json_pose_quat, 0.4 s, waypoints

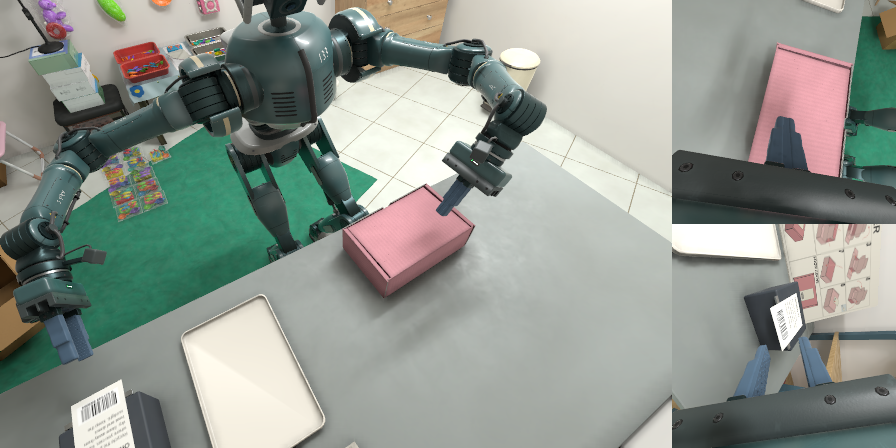R 430 -631 115, 90 -6 -42, 42 -3 91, 36. L 576 40 152, -1 -58 -82, -100 1 0, 0. Base. Camera 807 -372 661, -51 34 -79, 57 82 -2
{"right": {"position": [0.430, -0.631, 0.115], "rotation": [0.393, 0.617, 0.575, 0.367], "gripper": 0.036}, "left": {"position": [0.576, 0.040, 0.152], "rotation": [0.216, 0.671, -0.677, 0.211], "gripper": 0.000}, "base": [0.000, 0.000, 0.000]}

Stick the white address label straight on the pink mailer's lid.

{"right": {"position": [0.479, -0.630, 0.083], "rotation": [0.426, 0.594, 0.554, 0.398]}}
